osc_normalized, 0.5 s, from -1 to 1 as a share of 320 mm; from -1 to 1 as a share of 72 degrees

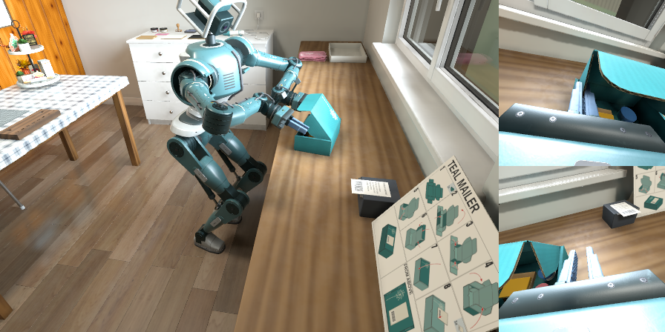R 487 -168 138, 92 -6 -39, -2 -99 11, 18. L 495 109 114, 98 -2 -18, -2 -100 2, 2. Base. Camera 705 -1235 694, -32 76 -56, 93 37 -4

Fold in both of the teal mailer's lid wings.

[0.032, 0.051, 0.183, -0.153, 0.440, 0.332, 0.67, 0.000, 0.000, 0.000, 0.000, 0.000, 0.000, 1.00, 0.000, 0.000, 0.000]
